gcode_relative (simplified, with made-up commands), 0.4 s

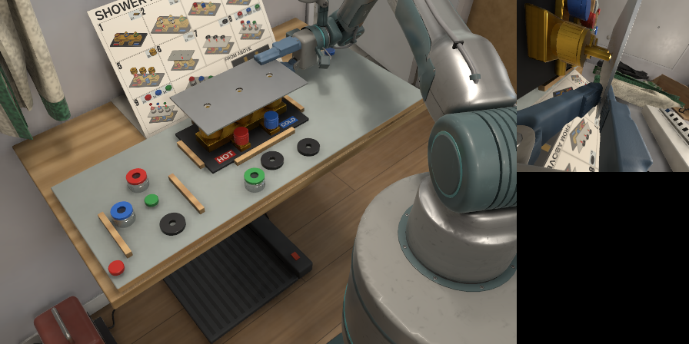R 630 -71 129, 3 100 0, -1 0 100, 3. Camera -152 469 773, 57 -38 -73, -58 -81 -4

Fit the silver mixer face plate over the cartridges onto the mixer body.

G91 G1 X0.0 Y0.5 Z-6.4 A0.0 B0.0 C0.0 S0.2
